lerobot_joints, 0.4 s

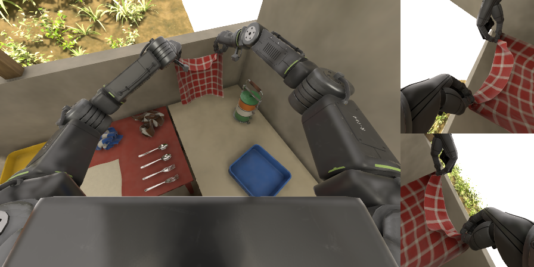R joints 81 20 -76 46 103 -32 -47, 772 -86 1230, 46 16 -87, 53 74 42, 0, tips 13 39 102, 20 46 104, 5 46 104, -8 36 47, -18 35 43. L joints 64 25 -58 86 16 -64 35, 706 108 1230, 46 16 -87, -87 27 -41, 0, tips 15 -46 99, 20 -45 104, 4 -44 103, -9 -36 47, -18 -35 43. Torso joints 930. Base. Head 0 60. Camera 124 0 1583, 50 0 -87, 0 -100 0
{"right_j1.pos": 80.7, "right_j2.pos": 19.9, "right_j3.pos": -75.9, "right_j4.pos": 45.6, "right_j5.pos": 103.1, "right_j6.pos": -31.6, "right_j7.pos": -47.1, "right_grip.pos": 0, "right_thumb_x.pos": 13.3, "right_thumb_y.pos": 39.0, "right_thumb_z.pos": 102.2, "right_index_x.pos": 20.2, "right_index_y.pos": 46.1, "right_index_z.pos": 104.3, "right_middle_x.pos": 5.1, "right_middle_y.pos": 45.8, "right_middle_z.pos": 104.3, "right_ring_x.pos": -8.5, "right_ring_y.pos": 35.9, "right_ring_z.pos": 47.0, "right_little_x.pos": -18.3, "right_little_y.pos": 35.3, "right_little_z.pos": 42.5, "left_j1.pos": 64.0, "left_j2.pos": 25.2, "left_j3.pos": -57.9, "left_j4.pos": 86.0, "left_j5.pos": 16.2, "left_j6.pos": -63.5, "left_j7.pos": 35.3, "left_grip.pos": 0, "left_thumb_x.pos": 14.5, "left_thumb_y.pos": -46.2, "left_thumb_z.pos": 99.1, "left_index_x.pos": 20.2, "left_index_y.pos": -44.9, "left_index_z.pos": 104.0, "left_middle_x.pos": 4.5, "left_middle_y.pos": -44.4, "left_middle_z.pos": 103.3, "left_ring_x.pos": -8.6, "left_ring_y.pos": -35.8, "left_ring_z.pos": 47.4, "left_little_x.pos": -18.3, "left_little_y.pos": -35.2, "left_little_z.pos": 42.9, "t1.pos": 930.4, "forward.pos": 0.0, "left.pos": 0.0, "turn_left.pos": 0.0, "pan.pos": 0.0, "tilt.pos": 59.9}

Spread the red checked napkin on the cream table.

{"right_j1.pos": 80.3, "right_j2.pos": 18.6, "right_j3.pos": -74.5, "right_j4.pos": 43.0, "right_j5.pos": 104.0, "right_j6.pos": -31.5, "right_j7.pos": -49.9, "right_grip.pos": 0, "right_thumb_x.pos": 15.3, "right_thumb_y.pos": 54.7, "right_thumb_z.pos": 94.4, "right_index_x.pos": 17.8, "right_index_y.pos": 37.8, "right_index_z.pos": 100.8, "right_middle_x.pos": 4.5, "right_middle_y.pos": 36.8, "right_middle_z.pos": 99.8, "right_ring_x.pos": -8.6, "right_ring_y.pos": 36.1, "right_ring_z.pos": 47.0, "right_little_x.pos": -18.0, "right_little_y.pos": 35.3, "right_little_z.pos": 42.4, "left_j1.pos": 64.0, "left_j2.pos": 24.6, "left_j3.pos": -58.1, "left_j4.pos": 85.1, "left_j5.pos": 14.7, "left_j6.pos": -63.1, "left_j7.pos": 36.3, "left_grip.pos": 0, "left_thumb_x.pos": 18.6, "left_thumb_y.pos": -71.6, "left_thumb_z.pos": 78.9, "left_index_x.pos": 16.1, "left_index_y.pos": -27.2, "left_index_z.pos": 94.5, "left_middle_x.pos": 3.6, "left_middle_y.pos": -27.8, "left_middle_z.pos": 93.1, "left_ring_x.pos": -8.7, "left_ring_y.pos": -35.9, "left_ring_z.pos": 47.3, "left_little_x.pos": -18.0, "left_little_y.pos": -35.2, "left_little_z.pos": 43.2, "t1.pos": 930.5, "forward.pos": 0.0, "left.pos": 0.1, "turn_left.pos": 0.0, "pan.pos": 0.1, "tilt.pos": 59.9}
